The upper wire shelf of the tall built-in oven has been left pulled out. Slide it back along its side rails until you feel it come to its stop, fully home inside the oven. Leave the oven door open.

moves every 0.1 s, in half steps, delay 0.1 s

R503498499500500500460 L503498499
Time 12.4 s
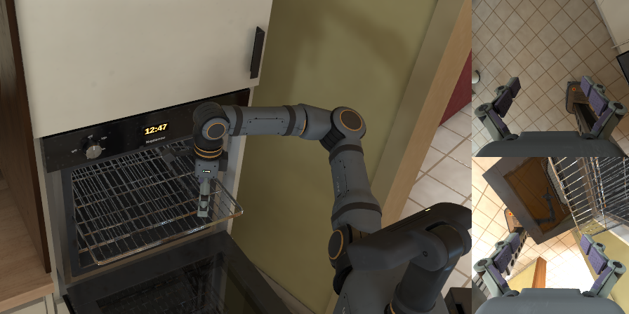C540 R505736495500600500498500600106e583692515 L510728306460590484490513599106e594696264

R501504498504502502460
R496512495508508506460
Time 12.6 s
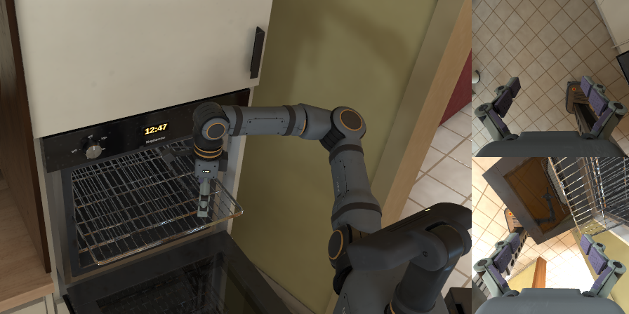C540 R505736494500600500498500600106e583692515 L510728306460590484490513599106e594696264

R489524492514514512500
R483534489521520516460
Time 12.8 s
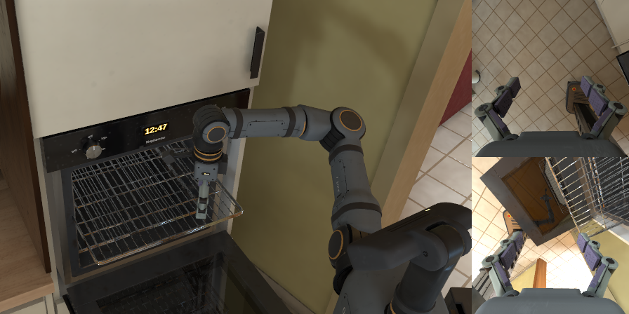C540 R504738494498600503500497600091e583692515 L510727306460590484490513599106e595694265

R480542487524524519460
R479544484524526522460
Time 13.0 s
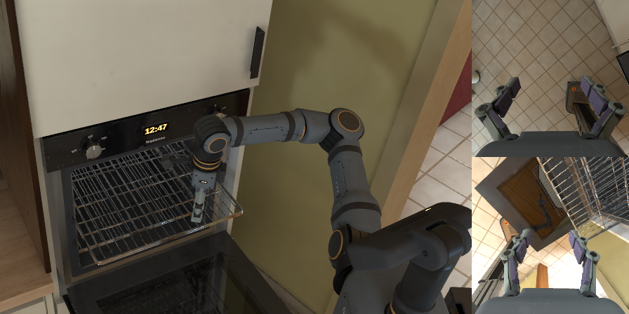C540 R502741493494599510508490599063e582693516 L510727306460590484490513599106e595694265

R479544484523524524460 L504500497
R483544486523524526460
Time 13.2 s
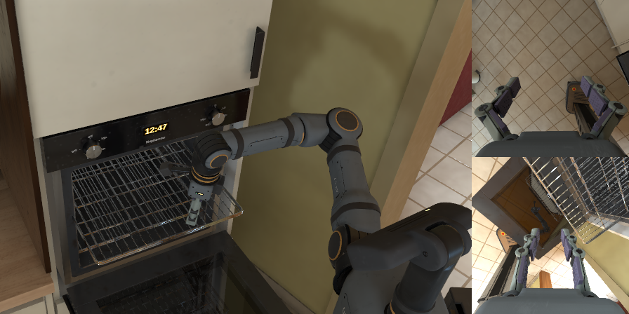C540 R500746492488597519517483597034e581693515 L510727306460590484490513599106e595694265

R483544486522522527500
R483544489520522531500
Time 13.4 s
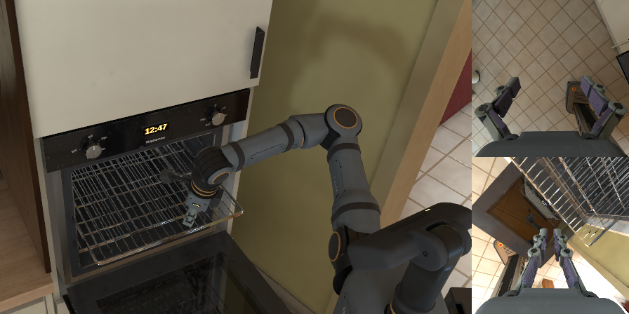C540 R498750491482595527525478594005e580690514 L510728306460590484490513599106e594696264

R484544491519520533500
R484544491516520534500
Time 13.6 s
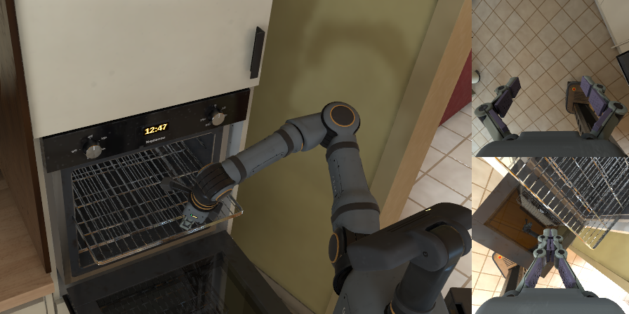C540 R496754490475590535534475590000e578687513 L510728305460590484490513599106e594696264

R486542492514518533500
R489540492512516532500
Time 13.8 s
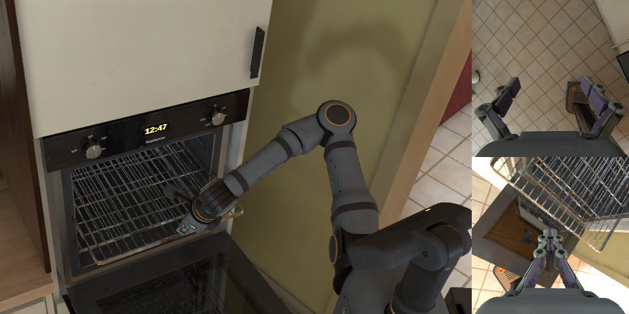C540 R495758489469586541543474587000e576686512 L510728306460590484490513599106e594696264

R490538493509514530500
R492538494507512529500
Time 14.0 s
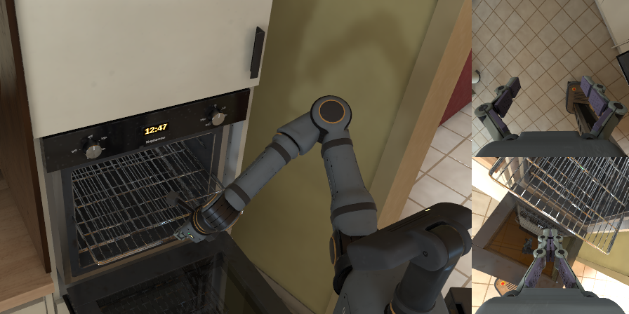C540 R494762489463580546549475583000e572681509 L510728306460590484490513599106e594696264

R493538496507510529500
R495536497506508531500
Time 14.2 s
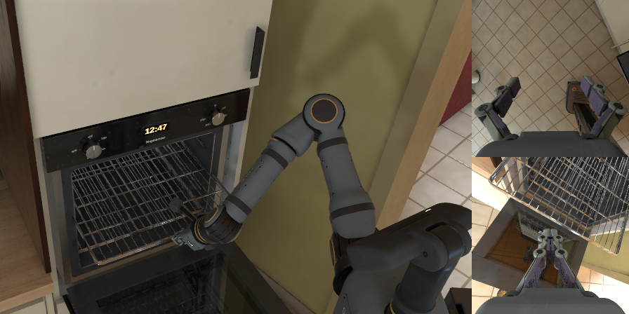C540 R493766488457576550555478581000e568678507 L510728305460590484490513599106e594696264

R496536498504508530500
R498536499504506530500
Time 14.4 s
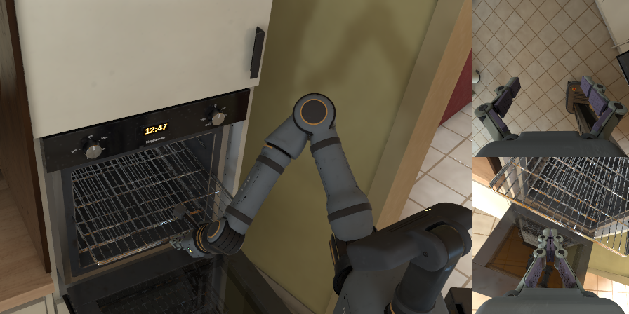C540 R492770488452570553559481579000e562676503 L510728305460590484490513599106e594696264

R500536500504506530500
R503534499504504531500
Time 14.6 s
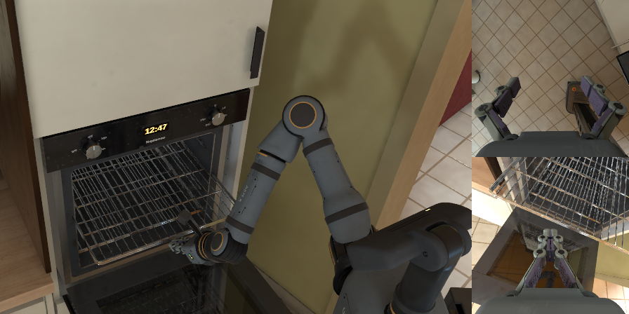C540 R492773488447564555562486577000e557676501 L510728306460590484490513599106e594696264

R504530497502502530500
R505526498503502529500
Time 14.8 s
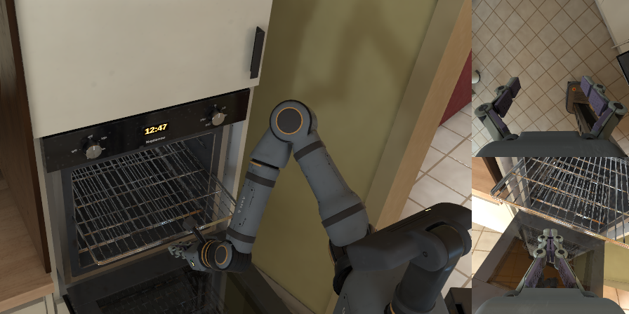C540 R492776488441558556564491576000e550677497 L510728305460590484490513599106e594696264

R507520499501500523500
R505512498502500517500
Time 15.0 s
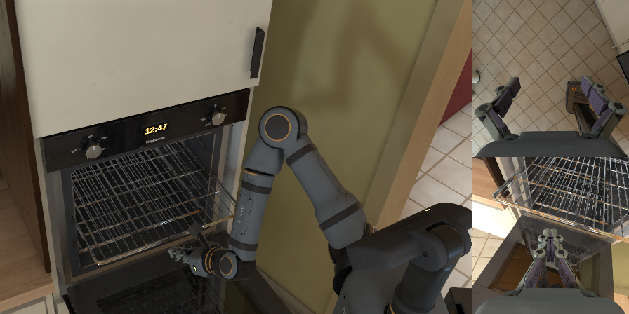C540 R492779488437552557565496576000e545679495 L510728306460590484490513599106e594696264

R504506500501500512500
hold
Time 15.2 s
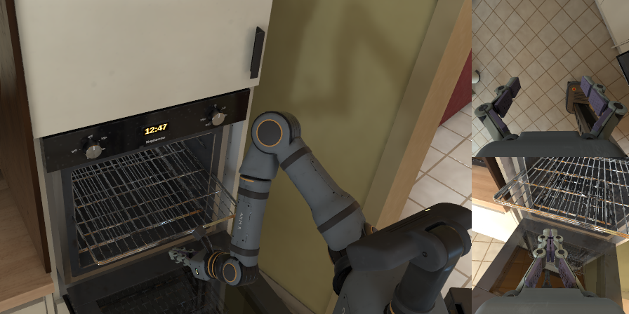C540 R492780487434549557565499576000e541681493 L510728306460590484490513599106e594696264

hold
hold
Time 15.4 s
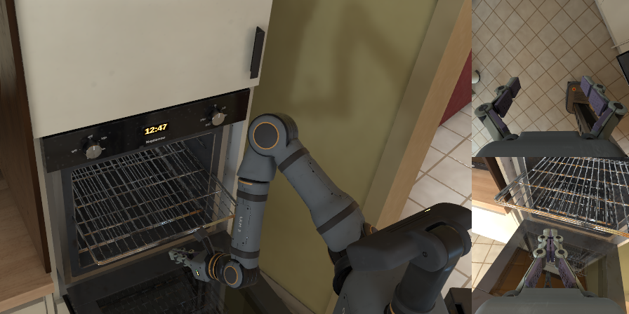C540 R492780487433548557565500576000e540682492 L510728305460590484490513599106e594696264

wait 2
R504496500
hold
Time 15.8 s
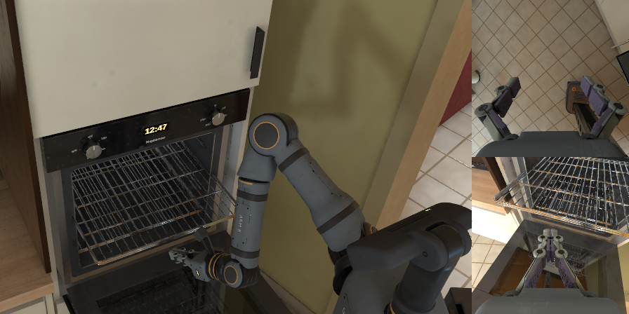C540 R492780487433548557565500576000e540682492 L510728306460590484490513599106e594696264

hold
hold
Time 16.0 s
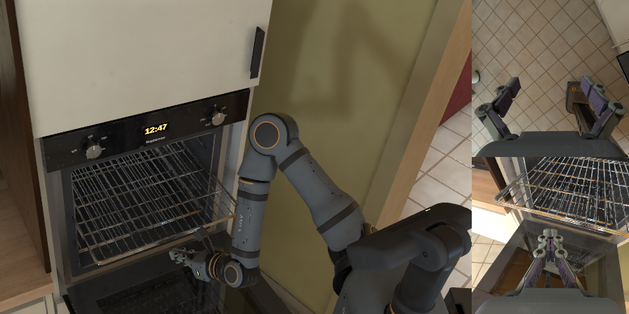C540 R492780487433548557565500576000e540682493 L510728305460590484490513599106e594696264

R489506512
R476512523500498500500
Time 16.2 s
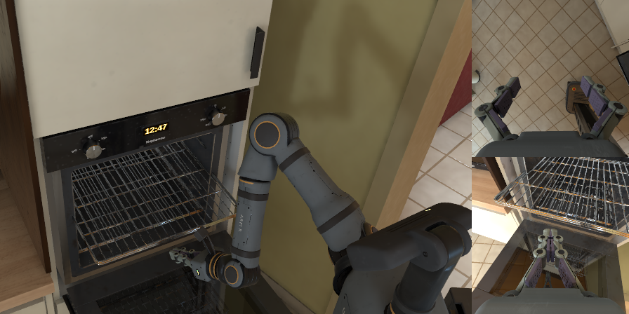C540 R493780487433548557565500576000e540682493 L510728306460590484490513599106e594696264

R467512537
R467508544
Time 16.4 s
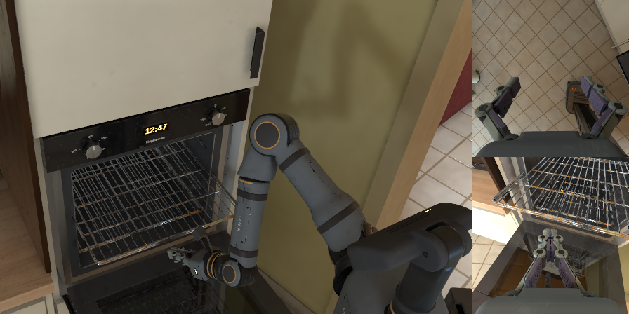C540 R490781489433548557565500576000e541683494 L510728305460590484490513599106e594696264

R474502545
R478500541
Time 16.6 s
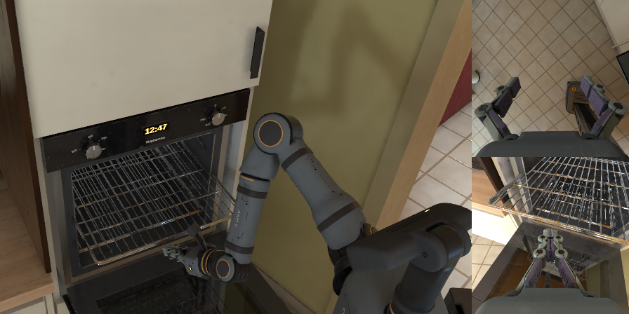C540 R487782493433548557565500576000e545686499 L510728305460590484490513599106e594696264

R479498539502502501500
R475498543
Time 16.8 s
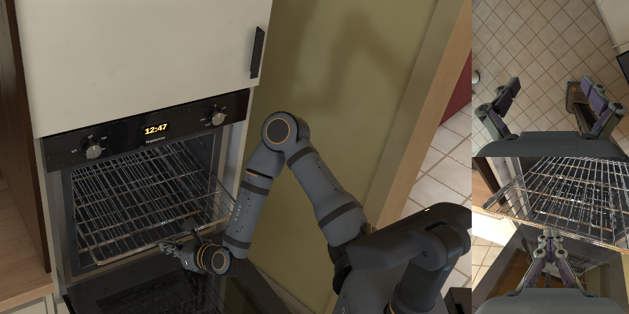C540 R485783497433548557565500576000e550690504 L510728306460590484490513599106e594696264

R468498551503504504500
R463500560503504504500
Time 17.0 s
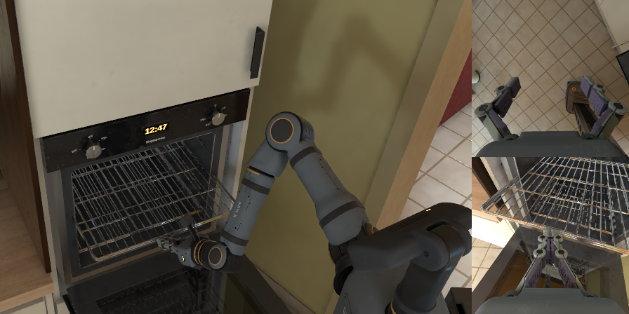C540 R482782500433547558565500576000e551691506 L511727306460590484490513599106e594696264

R459498571504506505500
R456500578504506505500
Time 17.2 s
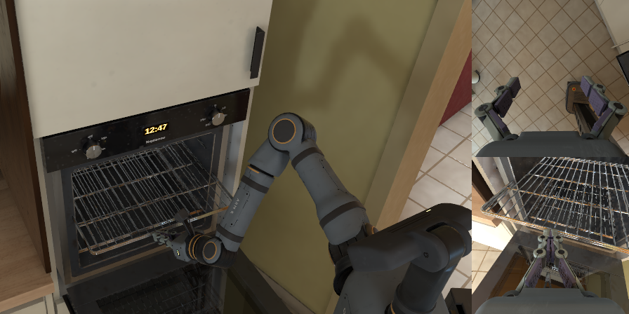C540 R479782505434546559566500575000e553693507 L510728305460590484490513599106e594696264

R452498581504508505500
R453500579504508505500
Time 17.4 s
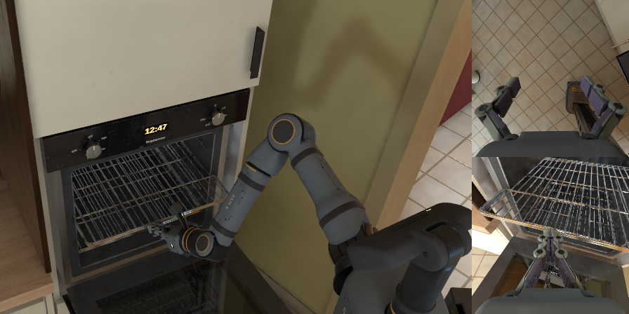C540 R475782512434544561568500573000e552693507 L510728305460590484490513599106e594696264

R454498577504508505500
R457498572503506504500
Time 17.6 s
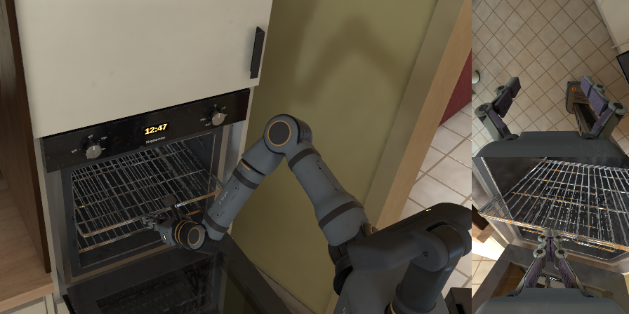C540 R470783520435542563570500572000e549693505 L510728306460590484490513599106e594696264

R464498562503504504500
R472498548503504504500
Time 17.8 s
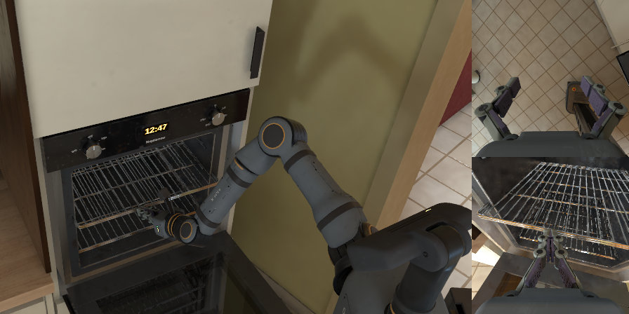C540 R466783527436541565571500570000e547693504 L510728305460590484490513599106e594696264

R482498533
R488498523
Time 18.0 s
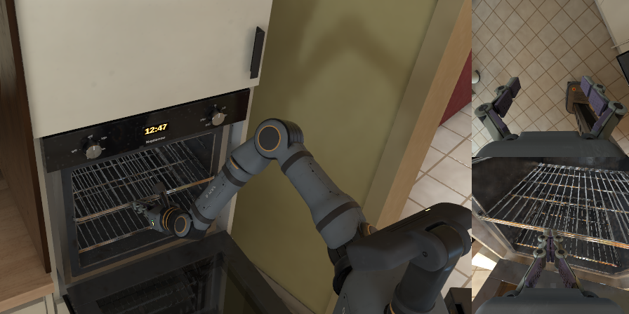C540 R463783532436539566572500569000e545693502 L510728306460590484490513599106e594696264

R496498512500502500500
R500498504
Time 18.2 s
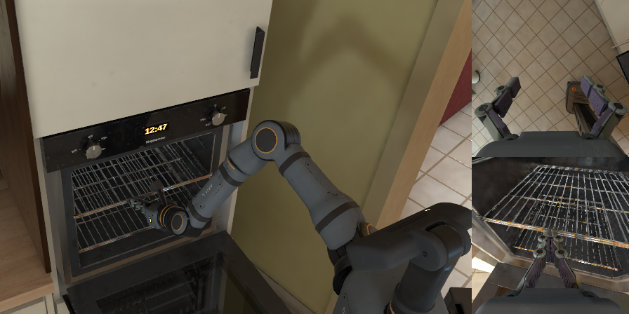C540 R461783534437539567572500569000e543693502 L510728306460590484490513599106e594696264

R502498501
hold
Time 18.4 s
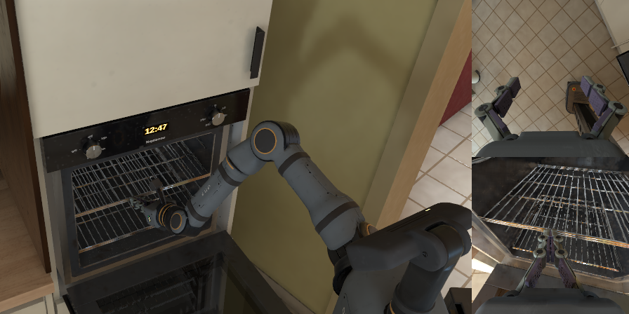C540 R461783535437539567573500569000e543693501 L510728306460590484490513599106e594696264

hold
R501498503
R499498506
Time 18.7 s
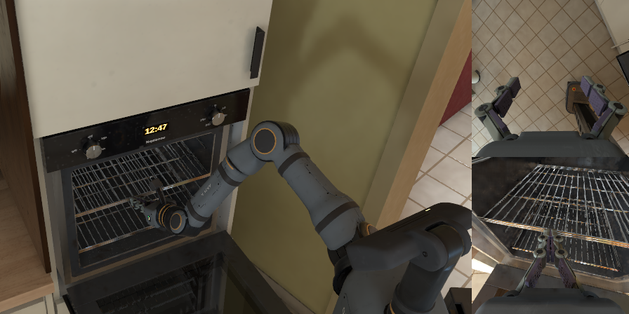C540 R461783535437539567573500568000e543693501 L510728306460590484490513599106e594696264

R497498510
R496498512
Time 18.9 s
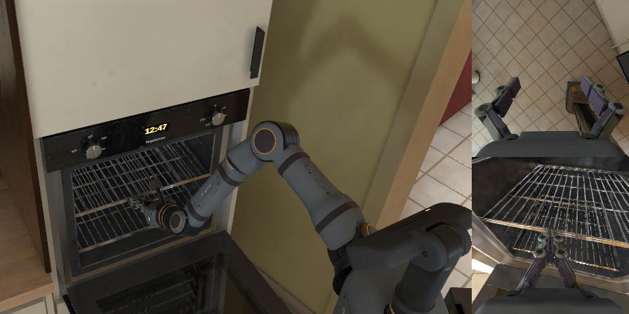C540 R460783535437539567573500568000e543693501 L510728306460590484490513599106e594696264

R496498512
R497498510
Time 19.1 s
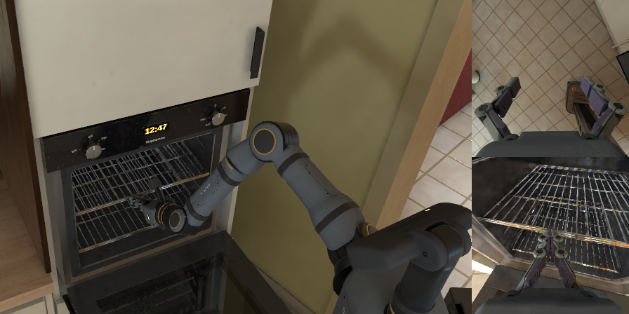C540 R460783536437539567573500568000e543694501 L510728306460590484490513599106e594696264

R497498510
R497498510
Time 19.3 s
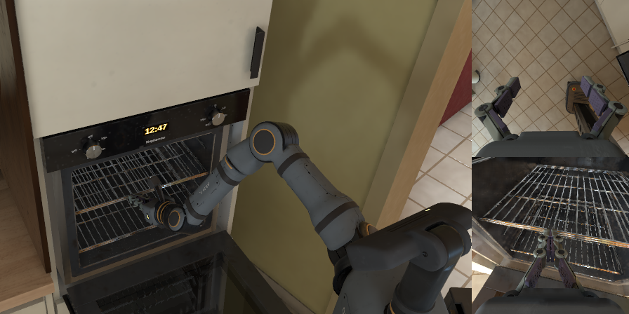C540 R459783537437539567573500569000e542694501 L510728306460590484490513599106e594696264

R496498512
R496498512
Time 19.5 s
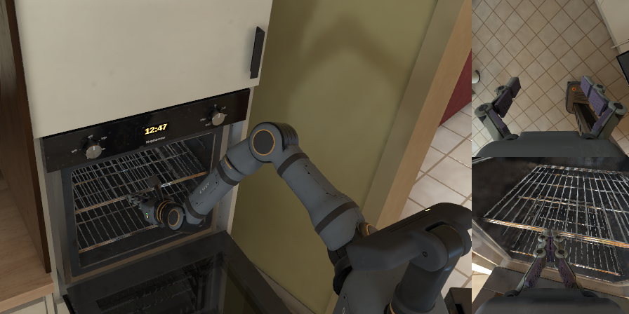C540 R459783538437539567573500569000e542694501 L510728306460590484490513599106e594696264

R496498512
R495498513
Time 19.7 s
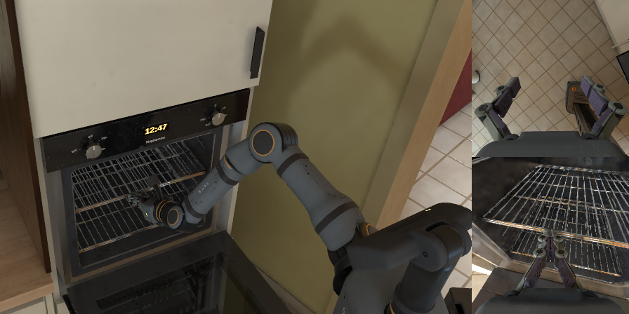C540 R459783538437539567573500569000e542694501 L510728305460590484490513599106e594696264

R502500501
hold
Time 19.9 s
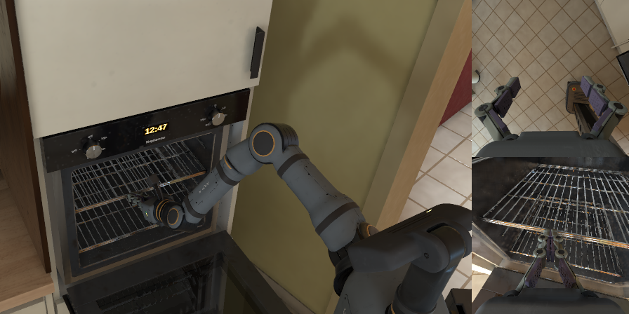C540 R459783538437540567573500569000e542694501 L511728305460590484490513599106e594696264

R502500501
R501500503
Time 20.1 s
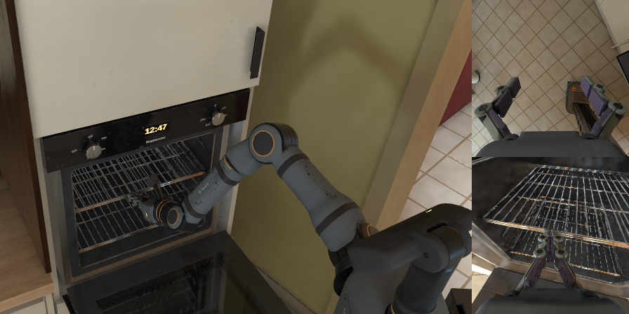C540 R459783538437539567573500568000e542694501 L510728305460590484490513599106e594696264

hold
hold
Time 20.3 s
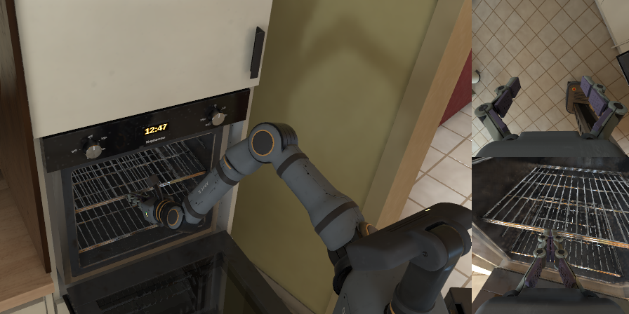C540 R459783538437539567573500568000e542694501 L510728306460590484490513599106e594696264

R515498481499500502540
R530498457497498501540
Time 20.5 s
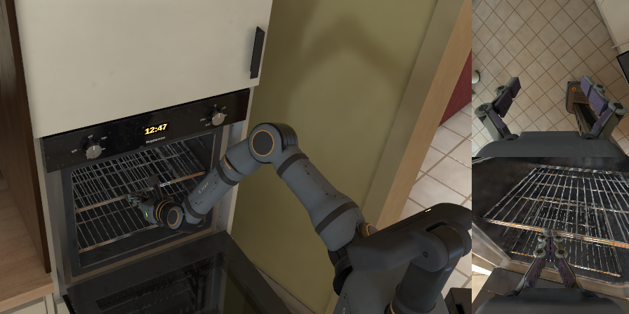C540 R459783538437539567573500568000e542694501 L510728305460590484490513599106e594696264

R546498432496496498540
R556496417497494496540
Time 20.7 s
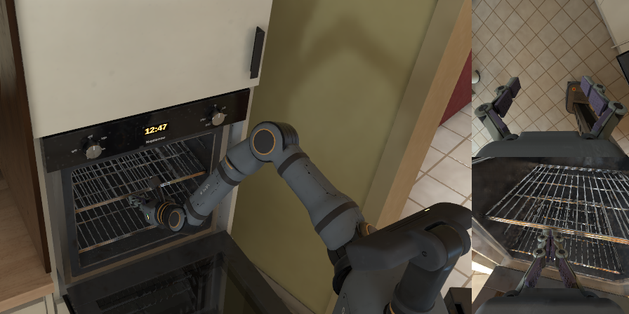C540 R461783535437539567573500569002e543694502 L510728306460590484490513599106e594696264

R561496408497492496540
R559496407496492495540
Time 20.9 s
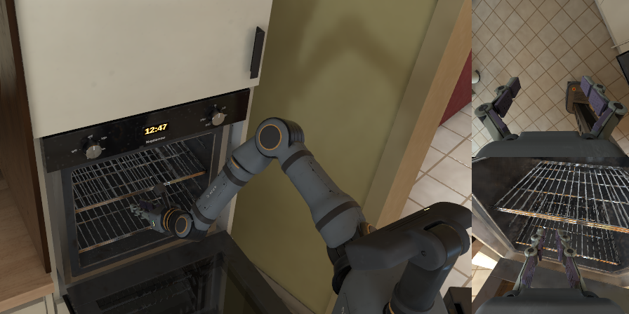C540 R465783528436541565572500570027e547693504 L510728306460590484490513599106e593697264

R552498417496492495540
R545498429496494495540
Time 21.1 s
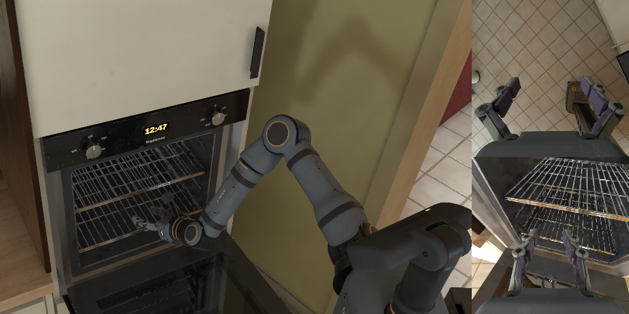C540 R471782519435542563570500572055e551693506 L510728306460590484490513599106e593697264

R537498445496494498537
R529498459498496499500
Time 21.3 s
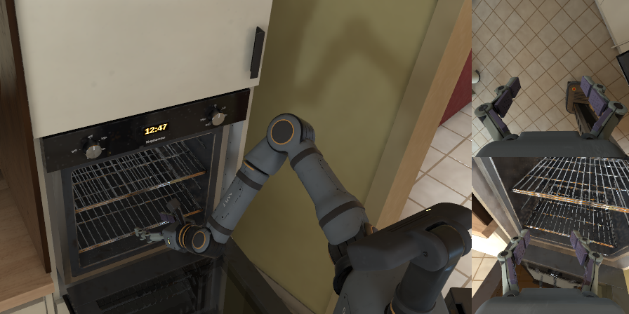C540 R475782512435544561568500573083e553693507 L510728306460590484490513599106e593697264

R518498475
hold
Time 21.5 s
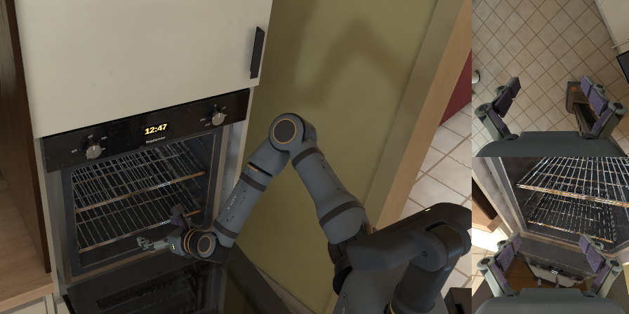C540 R477782508434545560567500574106e554693508 L510728306460590484490513599106e594696264

hold
hold
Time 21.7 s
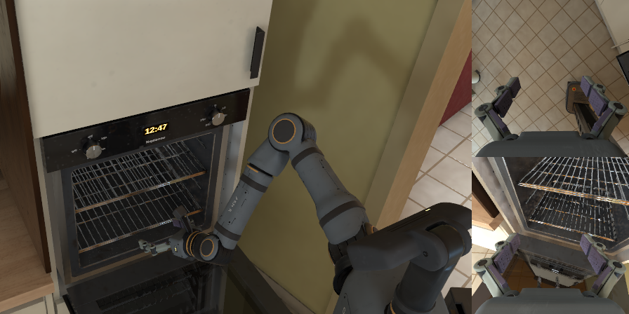C540 R478782507434545560567500574106e553693507 L510728306460590484490513599106e594696264

hold
hold
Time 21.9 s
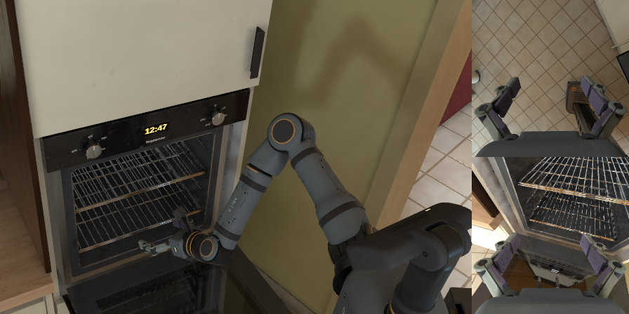C540 R478782507434545560567500574106e553693507 L510728306460590484490513599106e594696264

hold
hold
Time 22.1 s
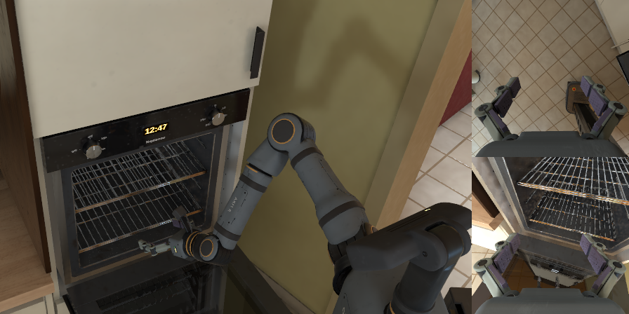C540 R478782507434545560567500574106e553693507 L510728306460590484490513599106e594696264

hold
hold
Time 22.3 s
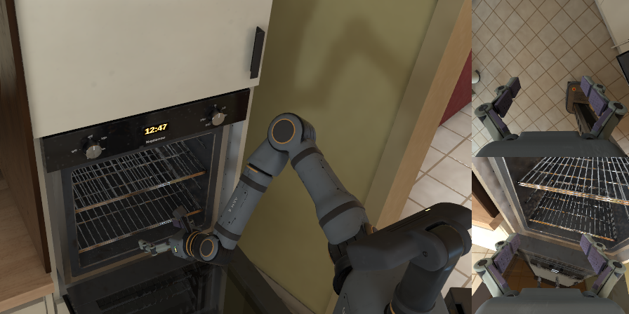C540 R478782507434545560567500574106e553693507 L510728306460590484490513599106e594696264

hold
hold
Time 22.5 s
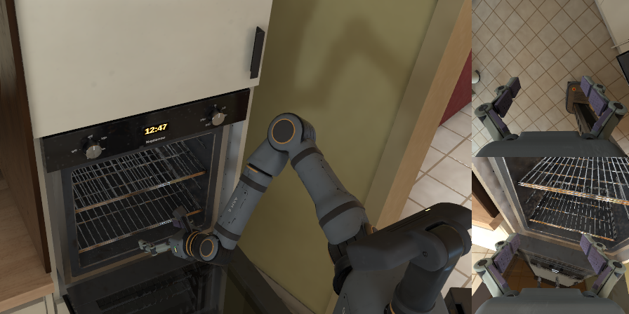C540 R478782507434545560567500574106e553693507 L510728306460590484490513599106e594696264

done
